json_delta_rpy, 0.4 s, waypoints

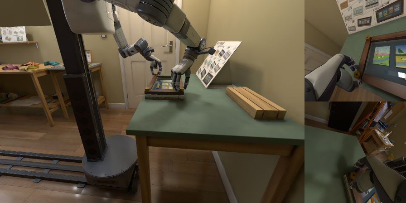R 481 -241 864, 0 0 -100, -85 -53 0, 34, tips 15 22 124, 23 72 125, 6 72 125, -10 40 66, -21 39 60. L 385 132 864, 1 -1 -100, -86 -51 0, 35, tips 15 -22 124, 23 -72 125, 6 -72 125, -10 -41 66, -21 -39 59. Base. Camera 302 -887 1078, 4 92 -40, 100 -6 -3

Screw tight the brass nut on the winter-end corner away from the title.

{"right": {"position": {"x": -0.1, "y": -0.9, "z": -0.1}, "rotation": {"roll": 0.2, "pitch": 0.0, "yaw": 0.3}, "grip": 0.35, "thumb": {"thumb_x": 0.1, "thumb_y": -0.7, "thumb_z": 0.0}, "index": {"index_x": -0.1, "index_y": 0.7, "index_z": 0.0}, "middle": {"middle_x": 0.0, "middle_y": 0.7, "middle_z": 0.5}, "ring": {"ring_x": 0.0, "ring_y": 0.2, "ring_z": -0.7}, "little": {"little_x": 0.3, "little_y": 0.0, "little_z": -0.6}}, "left": {"position": {"x": -2.0, "y": -1.0, "z": -2.2}, "rotation": {"roll": 0.8, "pitch": 0.1, "yaw": 12.5}, "thumb": {"thumb_x": 0.1, "thumb_y": -0.1, "thumb_z": 0.0}, "middle": {"middle_x": 0.0, "middle_y": 0.1, "middle_z": 0.0}, "ring": {"ring_x": 0.0, "ring_y": -0.1, "ring_z": -0.1}, "little": {"little_x": 0.3, "little_y": 0.0, "little_z": 0.0}}, "base": {"forward": 0.1, "left": 0.0, "turn_left": 0.0}}
